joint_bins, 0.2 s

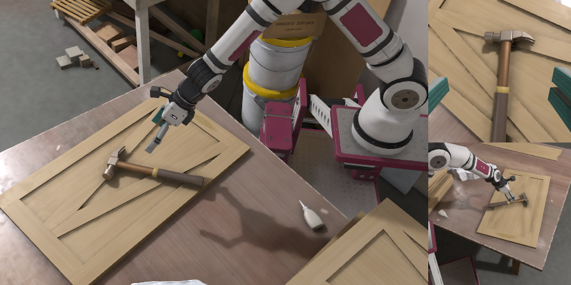R joints 94 41 18 103 -46 7 -124, 385 -643 158, 17 -52 -84, -97 5 -22, 120. Torso joints 421. Camera 1249 -464 1145, -66 -1 -75, -9 99 7

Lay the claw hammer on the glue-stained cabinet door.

done
